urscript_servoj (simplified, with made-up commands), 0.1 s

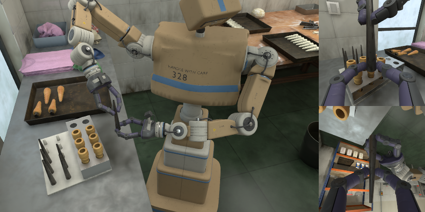R joints -8 133 6 122 -8 30 16, 402 -256 283, 36 60 -72, -86 52 0, 7, tips 0 -12 146, 0 12 146. L joints 51 -6 -61 73 -27 2 133, 401 -247 195, 11 -99 -7, -99 -11 3, 16, tips 0 15 145, 0 -17 146. Torso joints 494. Base. Camera 1025 70 863, -75 -19 -63, -24 97 0
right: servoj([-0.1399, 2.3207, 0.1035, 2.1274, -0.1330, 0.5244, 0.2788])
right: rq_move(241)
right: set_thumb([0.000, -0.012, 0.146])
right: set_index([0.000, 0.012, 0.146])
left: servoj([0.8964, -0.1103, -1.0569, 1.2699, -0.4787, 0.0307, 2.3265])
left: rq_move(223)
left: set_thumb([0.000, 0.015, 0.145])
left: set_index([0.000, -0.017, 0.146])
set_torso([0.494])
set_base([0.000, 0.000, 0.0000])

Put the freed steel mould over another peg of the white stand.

right: rq_move(255)
right: set_thumb([0.000, -0.006, 0.144])
right: set_index([0.000, 0.003, 0.143])
left: rq_move(212)
left: set_thumb([0.000, 0.019, 0.145])
left: set_index([0.000, -0.021, 0.146])
set_base([0.000, 0.000, 0.0002])
